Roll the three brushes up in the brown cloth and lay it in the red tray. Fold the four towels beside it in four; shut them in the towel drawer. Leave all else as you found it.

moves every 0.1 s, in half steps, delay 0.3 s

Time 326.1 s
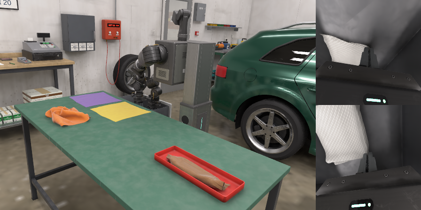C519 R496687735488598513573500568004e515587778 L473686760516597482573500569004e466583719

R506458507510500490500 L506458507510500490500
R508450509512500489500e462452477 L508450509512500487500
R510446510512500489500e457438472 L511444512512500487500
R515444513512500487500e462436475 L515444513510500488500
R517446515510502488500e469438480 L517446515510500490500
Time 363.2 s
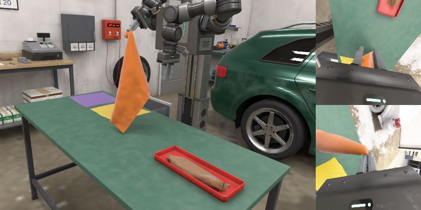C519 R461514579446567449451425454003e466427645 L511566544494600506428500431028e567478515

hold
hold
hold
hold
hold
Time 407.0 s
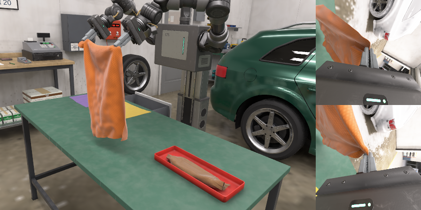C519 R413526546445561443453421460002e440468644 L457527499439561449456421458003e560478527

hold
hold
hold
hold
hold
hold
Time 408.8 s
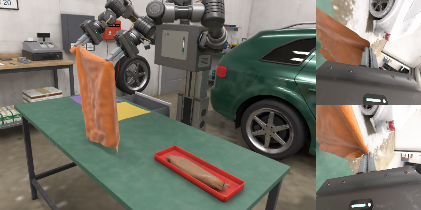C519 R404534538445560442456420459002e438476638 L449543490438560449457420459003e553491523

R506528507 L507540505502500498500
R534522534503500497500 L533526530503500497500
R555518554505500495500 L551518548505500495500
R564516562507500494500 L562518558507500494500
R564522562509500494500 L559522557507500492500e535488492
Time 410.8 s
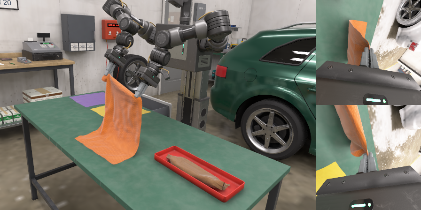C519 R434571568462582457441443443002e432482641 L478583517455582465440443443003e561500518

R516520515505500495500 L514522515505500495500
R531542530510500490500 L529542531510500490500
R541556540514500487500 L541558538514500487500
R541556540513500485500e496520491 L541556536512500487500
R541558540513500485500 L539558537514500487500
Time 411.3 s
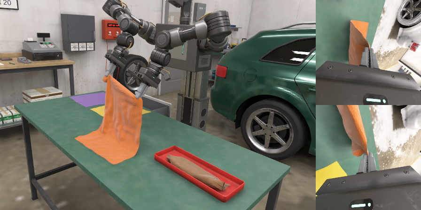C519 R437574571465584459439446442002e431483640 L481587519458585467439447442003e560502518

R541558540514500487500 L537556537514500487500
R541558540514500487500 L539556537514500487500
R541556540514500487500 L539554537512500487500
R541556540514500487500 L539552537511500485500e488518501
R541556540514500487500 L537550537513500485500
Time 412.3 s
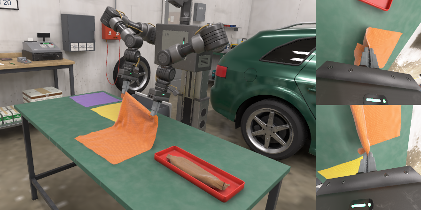C519 R456601589484596478430473434002e429497635 L499612536477596485430474434003e558513516

R544554544517500482500 L534538534515500484500
R542552544517500482500e497544495 L534534534515500484500
R544552544515500484500 L536532533517500482500
R546548541515500484500 L536528533517500482500
R547548545515500484500 L536526535515500484500e488512503
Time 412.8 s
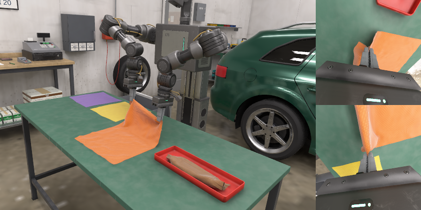C519 R468615600499600492428494431002e427511633 L508622545492600499428493431003e557520516

R547544545515500484500 L537520537513500485500e492512500
R547542547513500485500 L539516537513500485500
R547538545513500485500 L539514537514500487500
R543530540512500487500 L536510533512500489500
R533522530508500490500 L528508527509500492500
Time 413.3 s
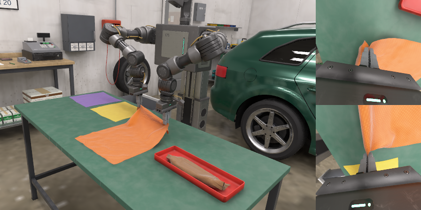C519 R479627610511599504428511432002e427523632 L517629553505599511428512432003e555525517

R523514522507500494500 L518504519507500492500
R509508512503500497500 L508500509
hold
R500500500 L500500500
hold
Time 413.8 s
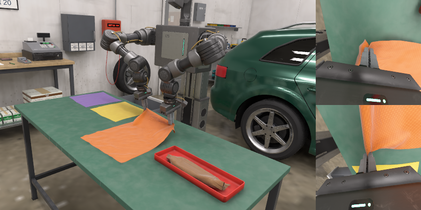C519 R486632617518598511429521433002e427529632 L523630559512598518429521433003e555527517

hold
hold
hold
R500504498 L498502498498500502500
R501510496498500500500 L497506495497500503500
R502518491497500503500 L495512487495500505500
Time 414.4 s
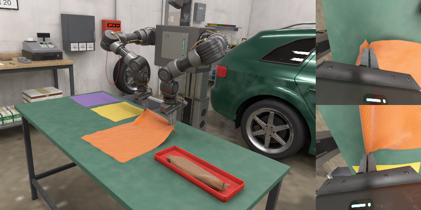C519 R486632617518598511429521433002e427530632 L523630559512598518429521433003e555527517

R503526487495500505500 L492518481493500508500
R505530485493500508500 L489522478490500510500
R506530480493500508500 L489526476488500511500
R506524478493500508500 L490526473488500511500
R507522476493500508500 L490526472490500512500
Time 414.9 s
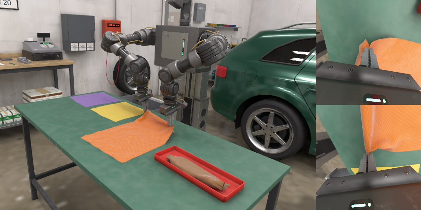C519 R486635615517598509429518432002e429532631 L522632557509598515428517432003e556528516

R507520474491500508500 L492528471488500513500
R508518472491500508500 L492528471488500513500
R508518472493500508500 L492528471488500513500
R507518474493500506500 L490528472488500513500
R505518474493500506500 L490526473488500513500
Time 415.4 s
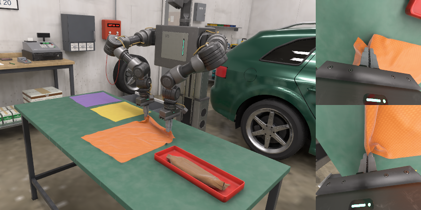C519 R488641610510599503428510431002e434537627 L519639550499600506427504431003e559533516

R505516474493500506500e517520492 L491524477488500511500e525534501
R504512481495500505500e512524497 L493518485491500508500
R501508487e503524503 L496512491493500506500
L497506495
L500502498
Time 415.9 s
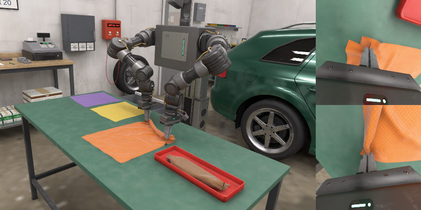C519 R490646603505600497427501431002e440542624 L517646543488599496428489432003e565540516

hold
hold
hold
R500502502500500500528 L502500500500500500527
R499500504 L504500501
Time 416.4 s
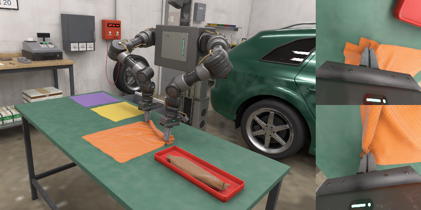C519 R490647602504600496428500431002e440543624 L516647542487599494428486432003e565541516

R499500506 L507500505
R497496507 L510498506
R499492504 L510492506502500500500
R499486504 L510486506
R500476508 L510474508503500497500
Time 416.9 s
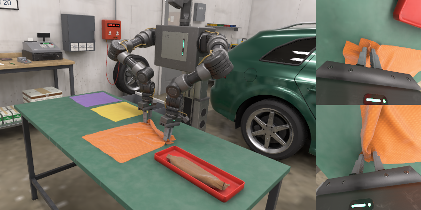C519 R490647602504600496428500431030e440543624 L517647542487599494428486432020e566541516

R498464511 L514464509505500495500
R494454511 L517454513507500492500
R491448514 L518450517507500492500
R487446515 L518446519507500494500
R485448516 L516448519509500494500
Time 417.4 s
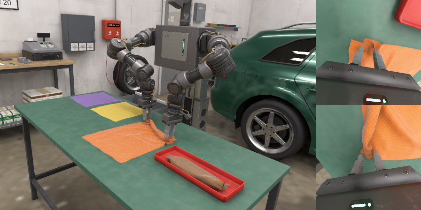C519 R489641604504600496428500431030e437538625 L520641544489599497428490432030e568537514

R483452516 L514450517509500494500
R483456516 L512456516507500494500e500462498
R486468511 L509466512505500497500
R491480508 L506480509503500497500
R495490503 L503490505
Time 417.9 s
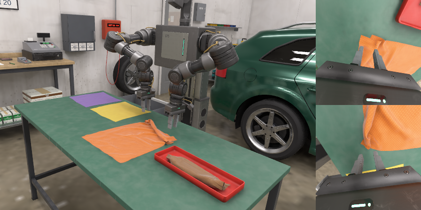C519 R486630608504600496428500431030e433530627 L524630548493600503427497431030e570530514

hold
L500500500
hold
hold
R502500502500504500500
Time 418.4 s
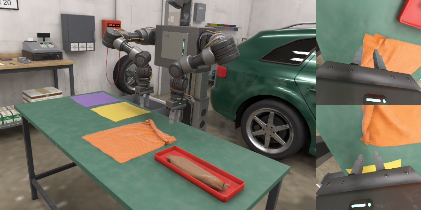C519 R484625609504600496428500431030e431526629 L525625550495600505427500431030e570525513

R502500502500510500500
R506502501502520502500 L502500500
R508502500502528502500 L502502502
R511502502502534500500 L504504501
R511502502502538500500 L504506501
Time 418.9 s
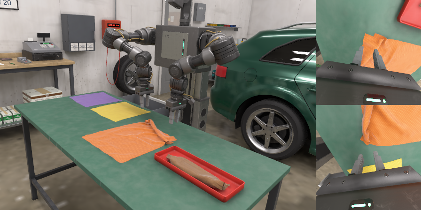C519 R484625609504600496425500434030e431526628 L525625550495600505427500431030e570525513

R511506502504540499500 L504508501
R511508502504540499500 L502510502500500498500
R511508502504540499500 L502510502
R510508500504540501500 L502512502
R510510498504540501500 L502512502
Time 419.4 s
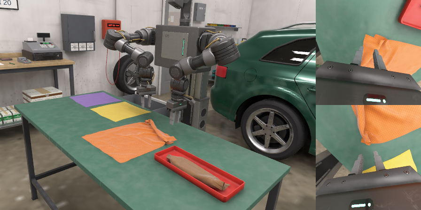C519 R487626610503600498407502463030e434529626 L526627550495600505427500431030e570527513

R510510500504540501500e512508491 L504514501
R510512500502540500500 L504516499498500500500
R510512498502538500500 L502518500
R510514498502540500500 L500518500
R508514498504540499500 L500518502500500500497
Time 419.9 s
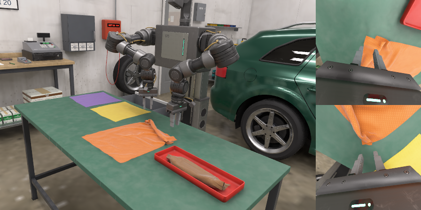C519 R489629609502600501400502496030e436531625 L527630550496600505427500431030e570529514

R508516498504540499500 L502518502
R508516498504538501500 L502518502
R510518498502538502500 L502520500
R509518496502540500500 L502520500
R507520496502540500500 L500520500
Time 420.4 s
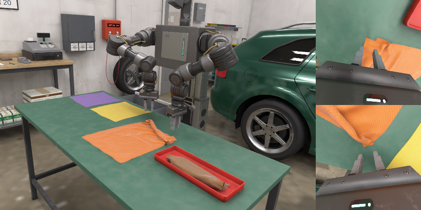C519 R491632609503600502403502526030e437536624 L527634550496600504427500431027e570532514

R507522494504538499500 L498520500
R507528494504534499500 L500524500
R509534494502532500500 L502528500
R509542494502532502500 L500530500
R507546494502530502500 L500534502
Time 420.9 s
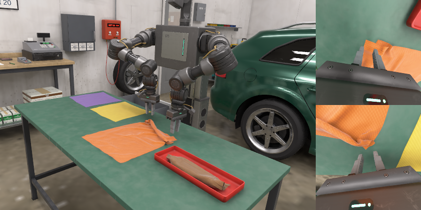C519 R493638608504600504418501558030e439543624 L527640550496600504427500431027e570537514

R501544496502520500500 L500534500
R498538498 L500532500
R496528499 L498526500e489512504
R498516498500500500496 L500518502500500498497e490508502
R498506498 L500508500500500498505e492504502
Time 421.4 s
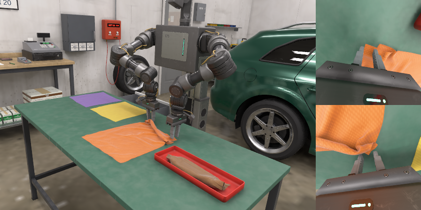C519 R495647606505600505431500572030e442551625 L527647550496600504427500431027e569541515

R498504500500500500492 L500506500500500500490e498502500
R496504499 L500506498502500500497e498500500
R496504499500500500493 L500506498e502502500
hold
R498504500500500500496 L500506498500500500493
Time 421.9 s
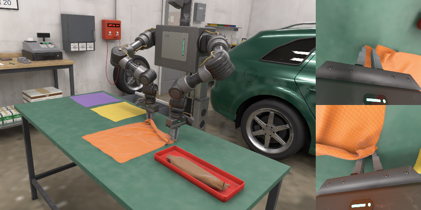C519 R494650606505600505431500573022e442553626 L527649550496600503427499431016e568543516

R496504501 L497506497500500500491
R496504501500500498494 L497506497502500498491
R494504501500500498494 L497506497502500498495
L497506497
hold
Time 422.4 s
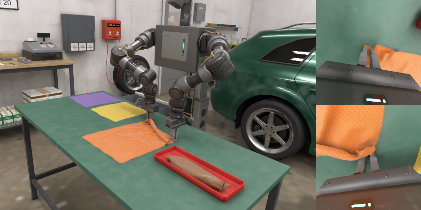C519 R493649606505600505431500573004e441553626 L526649549496600503427499431007e567543516

hold
L500504498
L500502498500500500508
L500498498498500502500
L500492500497500505516
L500490502497500505500
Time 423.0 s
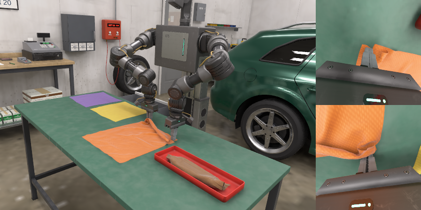C519 R493649607505600504431500573003e441553627 L526649549496600503427500431000e567543516

L503488505495500505505
L506492509
L509496512498500502505
L508504510
L506508509
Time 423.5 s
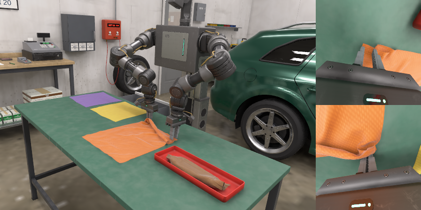C519 R493649607505600505431500573003e440553627 L527648550493600500427495432023e569542515

L503512505
L500512502
L500510500
hold
hold
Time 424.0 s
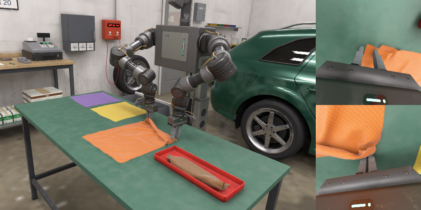C519 R493649607505600505431500573003e440553627 L528649552492600500427494431028e570544515

L498502500500500500496
hold
L498502498500500500493
L497502497500500500495
L495502497500500500493
L495502497
L497502497500500500497
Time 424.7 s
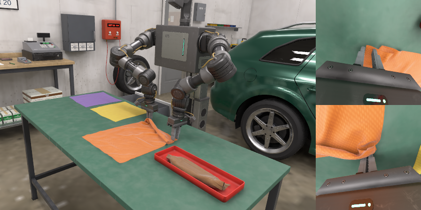C519 R493649607505600505431500573003e440553627 L528650552492600500427494431019e570544516

L497502497
L497502497500500500494
L497502497500500500494
L497504497
L497504497
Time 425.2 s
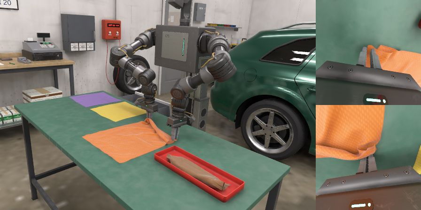C519 R493649607505600505431500573003e440553627 L528650551492600500427494431012e569544516

hold
hold
hold
hold
hold
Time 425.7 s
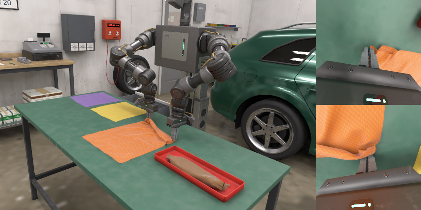C519 R493649607505600505431500573003e440553627 L527649551492600500427494431004e569544516

R497502505 L502500500502500498500
R497498507 L504496501
R497490513502500500500 L510488506503500495500
R500482518503500497500e488484503 L514478509503500495500
R499474523503498495500 L517472513505500495495
R497472525505498495500 L520470516505500493500
R495470524505500495500 L520470516507500492500
R492470522507500494500 L520470516508500490500
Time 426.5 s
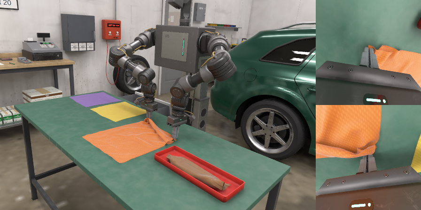C519 R493647609506600506431500573003e438550627 L529646552495600502427498431002e570541515

R491470523507500494500 L522474516510500490500
R494474520505500495500 L519476514508500490500
R495480515503500495500 L517482511e499480496
R496486509503500497500 L510488508503500497500e500486498
L505496505503500497500
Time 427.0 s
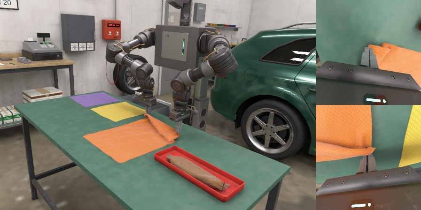C519 R491640615511599510431500572003e433546630 L534640556502600509427507432001e570537514

hold
hold
R500500502
hold
hold
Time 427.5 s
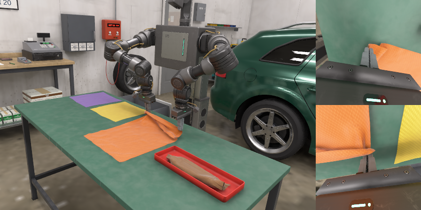C519 R490638616512598512431500572003e432545631 L536638557504599511428511432001e570535514

hold
hold
hold
hold
hold
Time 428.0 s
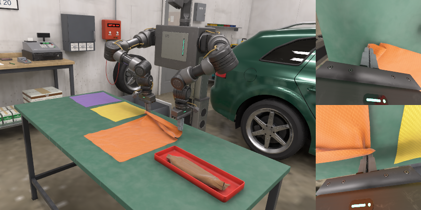C519 R491638616512598512431500572003e432545631 L536638557504599511428511432001e570535514

hold
hold
hold
hold
hold
R498502502 L502500502
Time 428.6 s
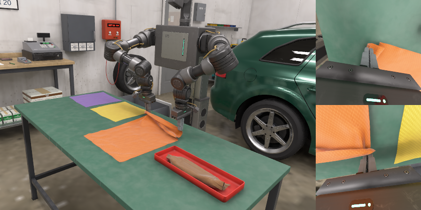C519 R491638616512598512431500572003e432545631 L536638557504599511428511432001e570535514

R499504506 L505502505
R501506512502500498500 L511506512502500498500
R503510516 L516510517505500495500
R502514520503500497500 L519514521505500493500
R505516522503500497500 L519516522505500495500
R505516522503500497500 L519516522505500495500
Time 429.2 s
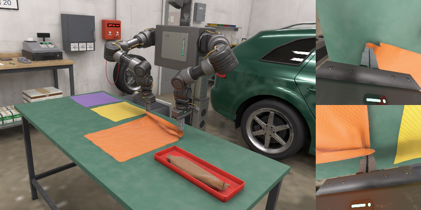C519 R491639618513598513431500572003e431546632 L537639559506599513428513432001e570536514

R507518521503500497500 L521518522505500495500
R506518519 L521518520503500495500
R506520517502500498500 L521518520
R505520515502500498500 L518518519503500497500
R503520514503500497500 L516516517
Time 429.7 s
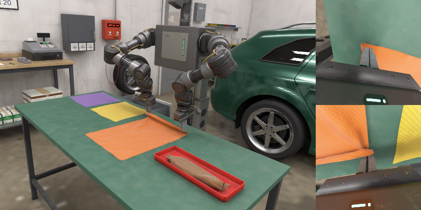C519 R492643623515598515431500572003e430551634 L542643564510598516428518433001e570541515

R502514510 L513514512
R502510508 L508508507
L505504503500500498500
hold
hold
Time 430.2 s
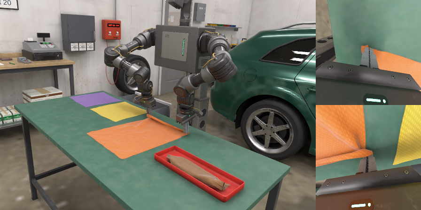C519 R493647625517597517431500572003e430554635 L545646567511598518429520433001e570544516

hold
R498500502500500500518 L502502502500500500517
R499500504 L505504503
R499500506 L508504507
R502498508 L510502510
R507498515 L521500522503500497500
